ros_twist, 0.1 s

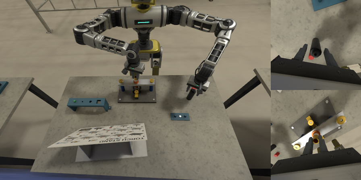R 418 -52 182, 0 0 -100, -35 -94 0, 20. L 474 324 88, 0 0 -100, -47 -88 0, 57. Base. Camera 915 9 800, -54 -8 -84, -4 100 -7

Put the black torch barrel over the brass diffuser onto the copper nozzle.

right_twist: {linear: {x: 0.000, y: 0.000, z: 0.000}, angular: {x: 0.00, y: 0.00, z: 0.00}}
right_gripper: {position: 0.000}
left_twist: {linear: {x: 0.000, y: 0.000, z: 0.000}, angular: {x: 0.00, y: 0.00, z: 0.00}}
left_gripper: {position: 0.057}
cmd_vel: {linear: {x: 0.000, y: 0.000}, angular: {z: 0.00}}
